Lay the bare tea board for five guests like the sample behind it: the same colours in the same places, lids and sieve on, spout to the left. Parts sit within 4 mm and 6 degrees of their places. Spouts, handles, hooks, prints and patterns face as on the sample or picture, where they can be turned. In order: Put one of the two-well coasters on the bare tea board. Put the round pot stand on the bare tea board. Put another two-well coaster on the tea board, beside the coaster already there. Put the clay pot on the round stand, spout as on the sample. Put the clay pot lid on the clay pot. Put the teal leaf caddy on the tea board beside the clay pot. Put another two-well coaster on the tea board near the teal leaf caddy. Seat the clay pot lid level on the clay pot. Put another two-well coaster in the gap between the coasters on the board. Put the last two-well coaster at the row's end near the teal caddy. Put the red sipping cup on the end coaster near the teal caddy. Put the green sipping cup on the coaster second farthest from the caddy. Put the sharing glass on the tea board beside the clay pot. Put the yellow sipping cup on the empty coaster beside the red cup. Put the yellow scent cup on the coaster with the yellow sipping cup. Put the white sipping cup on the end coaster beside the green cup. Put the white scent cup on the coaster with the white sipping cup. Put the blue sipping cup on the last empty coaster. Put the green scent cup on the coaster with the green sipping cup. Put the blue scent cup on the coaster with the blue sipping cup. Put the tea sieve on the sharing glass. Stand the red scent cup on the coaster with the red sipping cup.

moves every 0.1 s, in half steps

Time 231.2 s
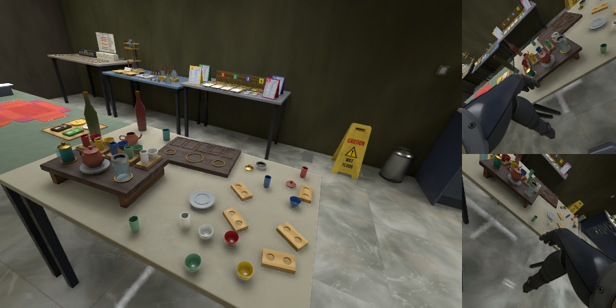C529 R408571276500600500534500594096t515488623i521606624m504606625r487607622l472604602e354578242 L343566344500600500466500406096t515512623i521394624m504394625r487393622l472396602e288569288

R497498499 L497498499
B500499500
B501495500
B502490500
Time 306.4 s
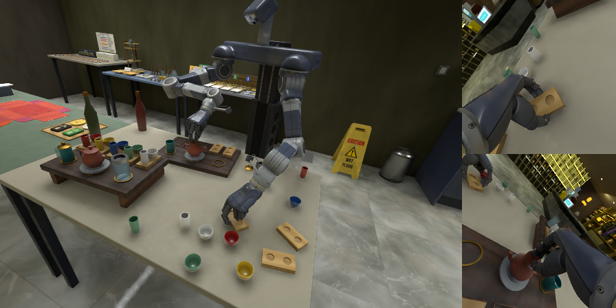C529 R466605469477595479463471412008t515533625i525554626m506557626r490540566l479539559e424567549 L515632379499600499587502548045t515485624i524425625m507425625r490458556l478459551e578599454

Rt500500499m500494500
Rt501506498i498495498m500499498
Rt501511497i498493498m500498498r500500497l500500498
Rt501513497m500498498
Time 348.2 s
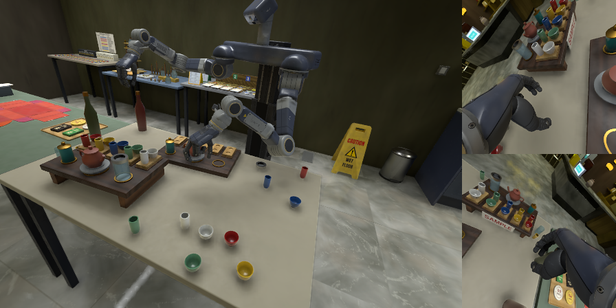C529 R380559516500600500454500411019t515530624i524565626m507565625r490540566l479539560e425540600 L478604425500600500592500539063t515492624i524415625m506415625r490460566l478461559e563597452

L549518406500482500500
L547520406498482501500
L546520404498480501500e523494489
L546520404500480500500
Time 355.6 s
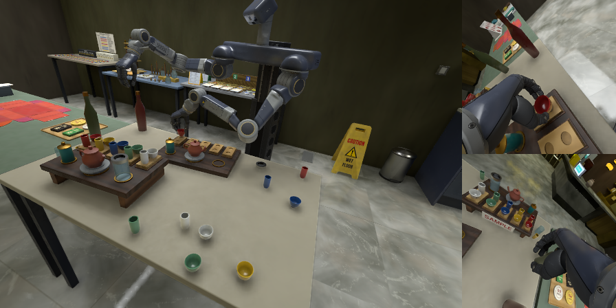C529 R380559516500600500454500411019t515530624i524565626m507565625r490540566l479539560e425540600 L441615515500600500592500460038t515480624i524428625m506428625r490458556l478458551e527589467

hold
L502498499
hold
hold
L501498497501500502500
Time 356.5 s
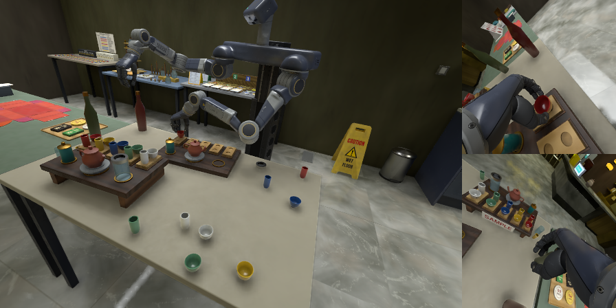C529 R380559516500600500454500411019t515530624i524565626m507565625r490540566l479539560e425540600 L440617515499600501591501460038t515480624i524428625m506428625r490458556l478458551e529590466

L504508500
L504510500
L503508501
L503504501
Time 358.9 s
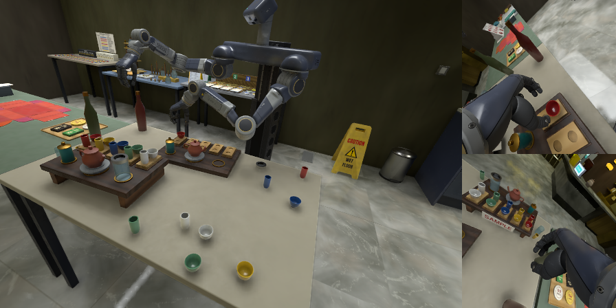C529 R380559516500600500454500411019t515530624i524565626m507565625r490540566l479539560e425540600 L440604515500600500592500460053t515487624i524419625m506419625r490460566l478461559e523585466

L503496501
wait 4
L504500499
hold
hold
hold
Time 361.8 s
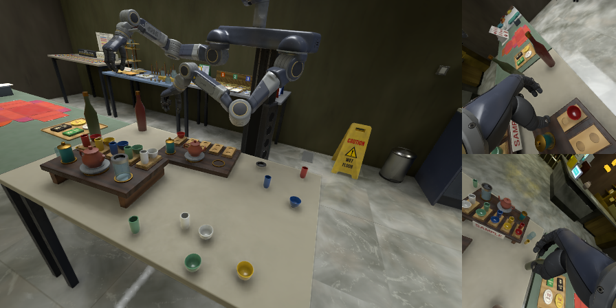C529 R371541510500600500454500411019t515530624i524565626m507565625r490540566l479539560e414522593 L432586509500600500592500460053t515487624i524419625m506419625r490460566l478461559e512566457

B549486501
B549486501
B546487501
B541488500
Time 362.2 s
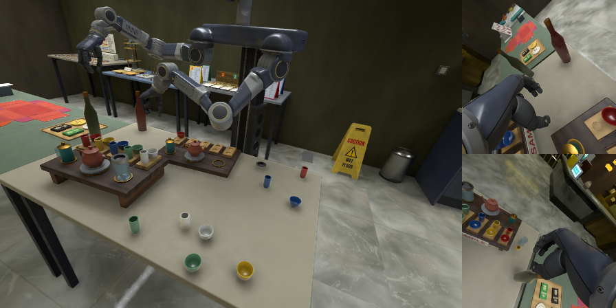C529 R352542496500600500454500411019t515530624i524565626m507565625r490540566l479539560e396522579 L412586495500600500592500460053t515487624i524419625m506419625r490460566l478461559e494567444

B533490500
B522493500
B511497500
hold
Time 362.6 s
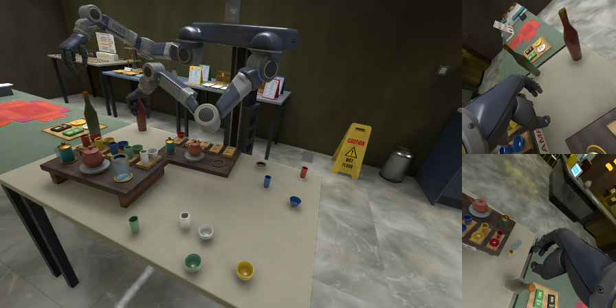C529 R340542488501600500454500411019t515530624i524565626m507565625r490540566l479539560e387522574 L401587487501600500592500460053t515487624i524419625m506419625r490460566l478461559e485567438

hold
hold
hold
hold
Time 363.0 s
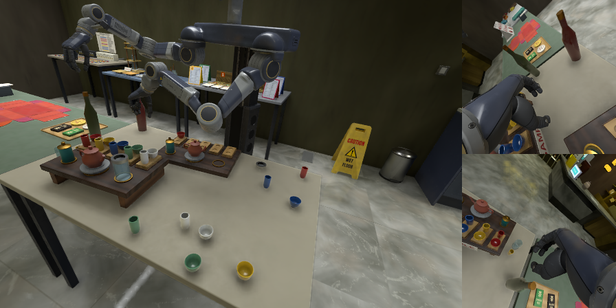C529 R342541489500600500454500411019t515530624i524565626m507565625r490540566l479539560e387522573 L403586488500600500592500460053t515487624i524419625m506419625r490460566l478461559e485567438

hold
hold
hold
hold
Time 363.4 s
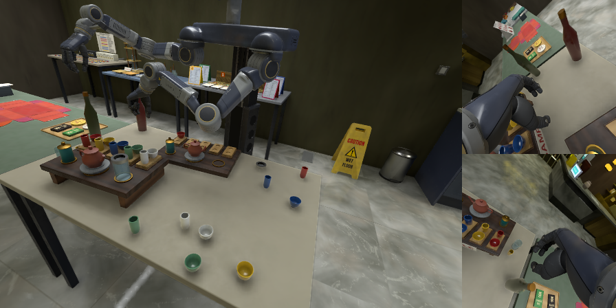C529 R341542488500600500454500411019t515530624i524565626m507565625r490540566l479539560e387522573 L402586487500600500592500460053t515487624i524419625m506419625r490460566l478461559e485567438

hold
Le497488488
Le495468470
Le493456460
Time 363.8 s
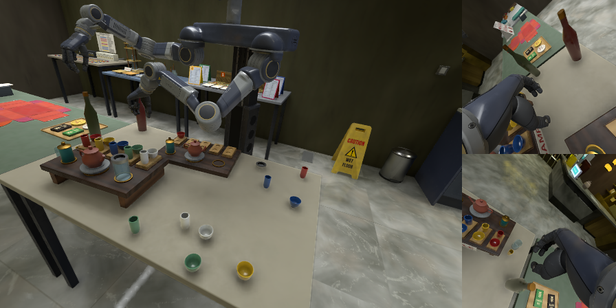C529 R341542488500600500454500411019t515530624i524565626m507565625r490540566l479539560e387522573 L402586487500600500592500460053t515487624i524419625m506419625r490460566l478461559e485563435

Le493450460
Le492446462
L503496501e491440465
L503498501e490438469
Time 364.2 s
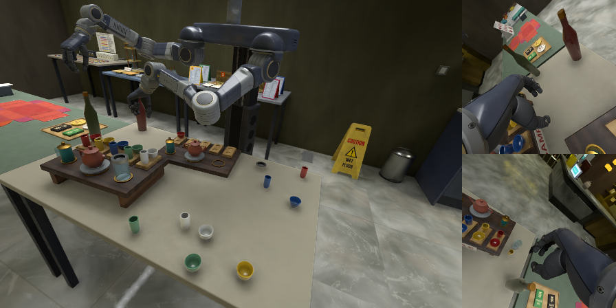C529 R341542488500600500454500411019t515530624i524565626m507565625r490540566l479539560e387522573 L402586487500600500592500460053t515487624i524419625m506419625r490460566l478461559e483551426

Le492438475
Le494456485
hold
hold
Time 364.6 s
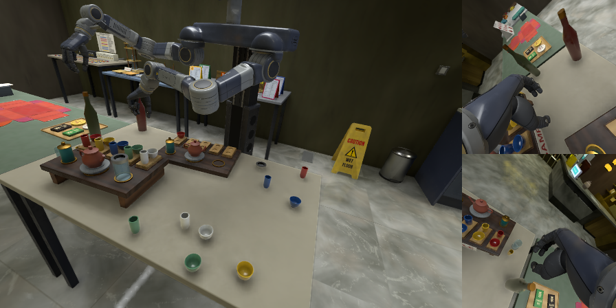C529 R341542488500600500454500411019t515530624i524565626m507565625r490540566l479539560e387522573 L402586487500600500592500460053t515487624i524419625m506419625r490460566l478461559e482542422

hold
L510478487500498500500t500504500i500495500m500495500
L521458470500494500500
L536460443501486502500e538484459
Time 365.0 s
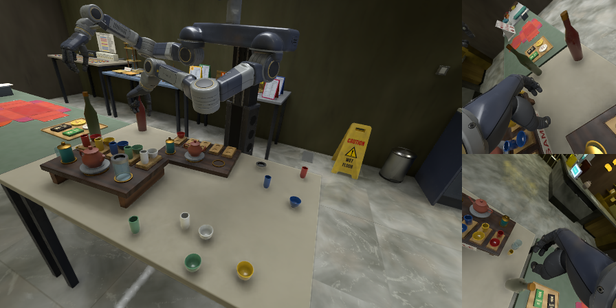C529 R341542488500600500454500411019t515530624i524565626m507565625r490540566l479539560e387522573 L403582484500600500593500462060t515490624i524416625m507416625r490460566l478461559e484541420

L546474420501480502500e559492447
L552490409500478500500t500501500
L554502408499478498500
L553508410499478498500
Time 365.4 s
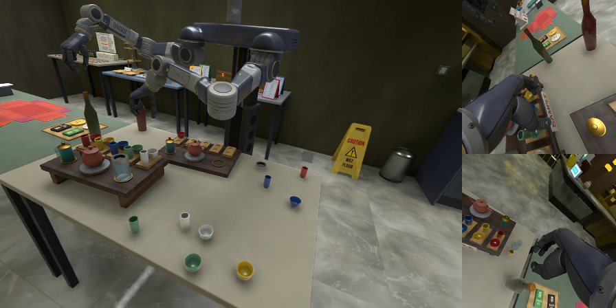C529 R341542488500600500454500411019t515530624i524565626m507565625r490540566l479539560e387522573 L414579465500600500597501478062t515491624i524415625m507415625r490460566l478461559e499542409

L553512410500480500500e579510467
L553514410500480500500e584506469
L552516409499478498500
L552518409499478498500
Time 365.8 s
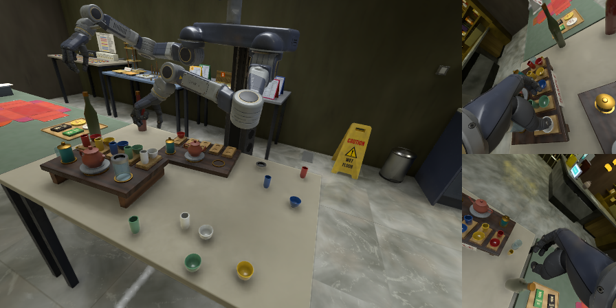C529 R341542488500600500454500411019t515530624i524565626m507565625r490540566l479539560e387522573 L425582445500600500600500494062t515492624i524415625m507415625r490460566l478461559e518544402

L553520410498478501500
L551522411498478501500e578514497
L551522411500478500500e574508501
L551522411499478498500e571510504
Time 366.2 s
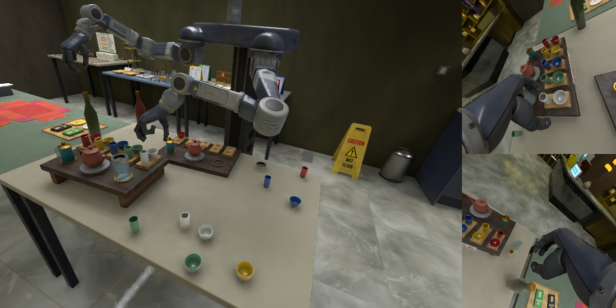C529 R341542488500600500454500411019t515530624i524565626m507565625r490540566l479539560e387522573 L436587424499600500599501511062t515492624i524415625m507415625r490460566l478461559e536548401

L551524411499478498500e564512509
L551526411500478500500e561512513
L551526411500478500500e555510515
L551524411500478500500e550510517
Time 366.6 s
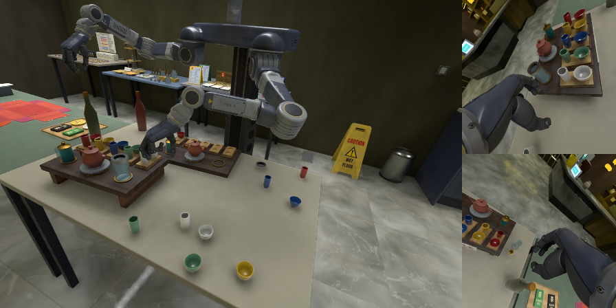C529 R341542488500600500454500411019t515530624i524565626m507565625r490540566l479539560e387522573 L446592407500600500597500526062t515492624i524415625m507415625r490460566l478461559e550551404

L551524411500478500500e543508515
L551526411498478501500e538508515
L551528411498478501500e529508514
L551528411500478500500e524506512
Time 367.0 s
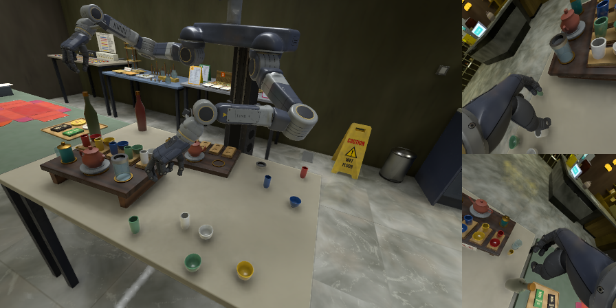C529 R341542488500600500454500411019t515530624i524565626m507565625r490540566l479539560e387522573 L458599384499600500590500544062t515492624i524415625m507415625r490460566l478461559e559553408

L552528413500478500500e517506510
L550528414498478501500e512506508
L548530414498478501500
L550530414500478500500
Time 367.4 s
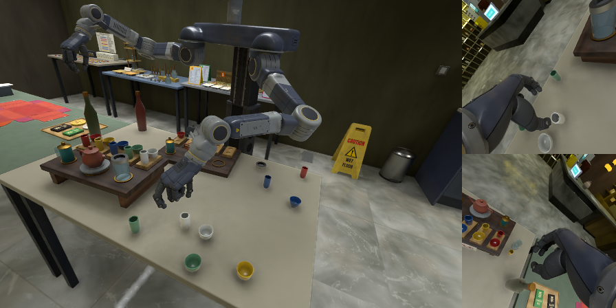C529 R341542488500600500454500411019t515530624i524565626m507565625r490540566l479539560e387522573 L467605367500600500582500557062t515492624i524415625m507415625r490460566l478461559e563554410

L550530414499478498500
L548534414497478499500e490502497
L547536417498478501500e485500495
L542536426500480500500e481504495
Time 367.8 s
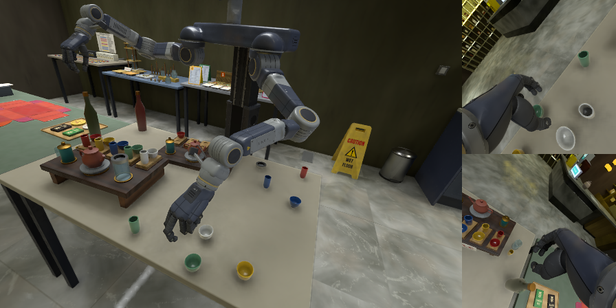C529 R341541488500600500454500411019t515530624i524565626m507565625r490540566l479539560e387522573 L479613345500600500570500571062t515492624i524415625m507415625r490460566l478461559e561555410

L534538439500484500500e476506494
L525536460498488501500
L516530476498492501500
L507518491
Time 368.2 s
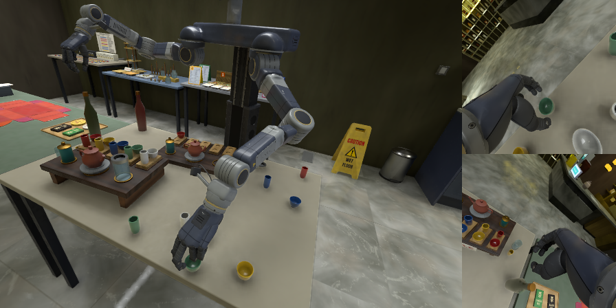C529 R341542488500600500454500411019t515530624i524565626m507565625r490540566l479539560e387522573 L485622335500600500563500578062t515492624i524415625m507415625r490460566l478461559e557557409

hold
hold
hold
L503498501
L503502501t500496500i500505500m500504500
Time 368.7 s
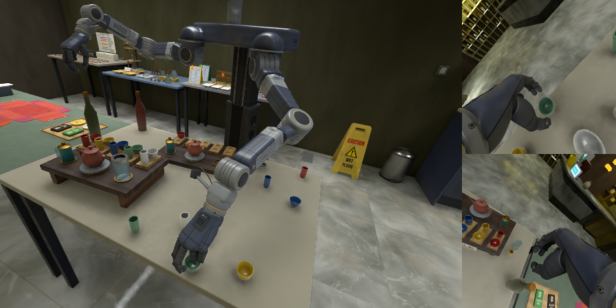C529 R341542488500600500454500411019t515530624i524565626m507565625r490540566l479539560e387522573 L485622335500600500563500578062t515492624i524415625m507415625r490460566l478461559e557557409

L501518502t500488500i500512500m500512500
L498534501t500488500i500512500m500512500
L500530500t500489500i500511500m500512500
L503518501t500497500i500505500m500505500
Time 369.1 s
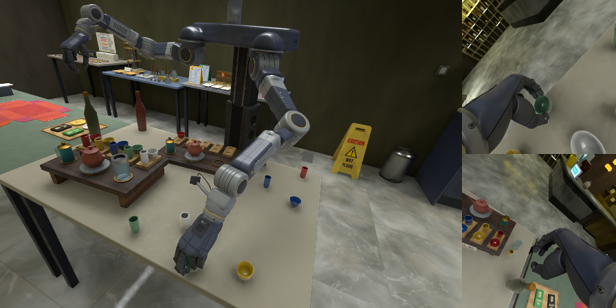C529 R341542488500600500454500411019t515530624i524565626m507565625r490540566l479539560e387522573 L485627335500600500563500578039t515481625i524428625m506427625r490460566l478461559e555559410

Lt500499500i499500500m500500499
L503508503t500493499i499501500m500502499r500500499l501500499
Lt501488498i499505499m500505499r500500497l501500497
Lt501486497i500506498m500506498
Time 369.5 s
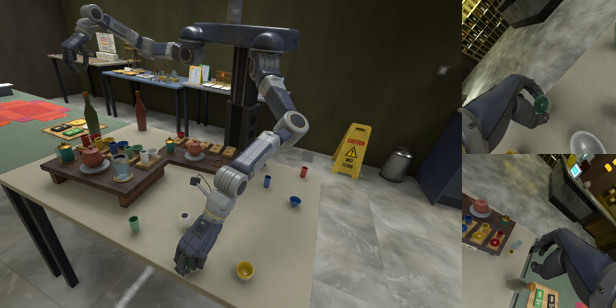C529 R341542488500600500454500411019t515530624i524565626m507565625r490540566l479539560e387522573 L485628335500600500563501578038t515480624i523428625m507428625r490460564l479461558e554560410

Lt501485497i500508498m499508498r500500497l501500497
Lr500500497
R502502499t500495501i500504500m500504501 L501498504i499507499l500500498
R499514492t500486501i500513500m500513501 L502476510500506500500r500500497l500500498
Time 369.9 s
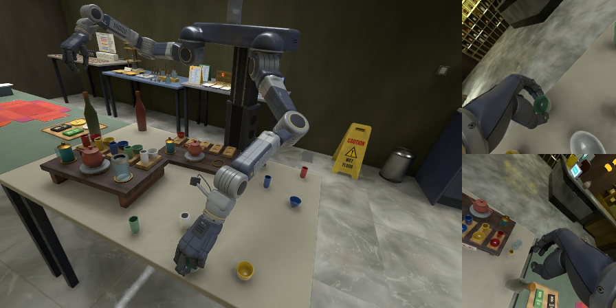C529 R341542488500600500454500411021t515529624i524565626m507565625r490540566l479539560e387522573 L485628335500600500563500578037t515480624i524429625m506428625r490460561l479460555e554560410

R495528483500502500500t500479500i500520500m500520500 L503452518500512500500e525480497
R490544476500506500500t500480500i500519500m500519500 L505442541500522500500t500486497r500499497l500499498
R488556470500510500500m500512499 L505444567500532500500
R487562467501514502500 L505454584502536499500
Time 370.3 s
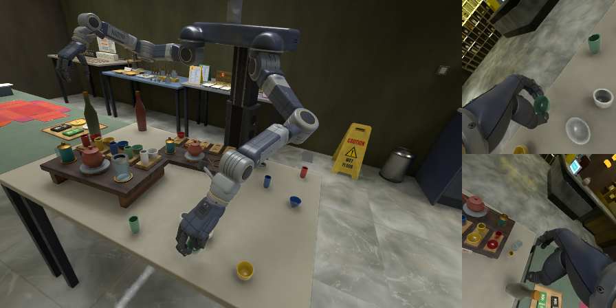C529 R339550483501600500452500412063t515508625i524586626m507586626r490540566l479539560e385527570 L485619341500600500572500569037t515480624i524429625m506428625r490460558l479460553e563557412

R486566465499514503500e490520474 L505464590502538499500r500499499l500499499
R485566463498514501500 L507474594500538500500e544500526
R485564463500514500500 L508478596500538500500e541498527
R486566465501514502500 L506480597502538499500r499499499l500499499e534500525
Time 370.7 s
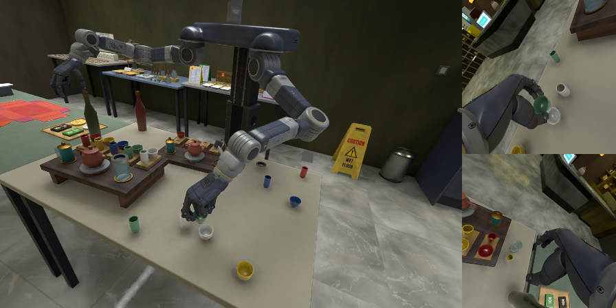C529 R335566474501600500441501419069t515504625i524589626m507589625r490540566l479539560e383531564 L487611363500600499590500543037t515480624i524429625m506428625r490459557l478459552e574557419

R486566465499514503500 L505484595503538501500e529502525
R486566465498514501500 L506486597503538501500
R485564463500514500500 L506486597502538499500
R483564464500514500500 L506488597502538499500
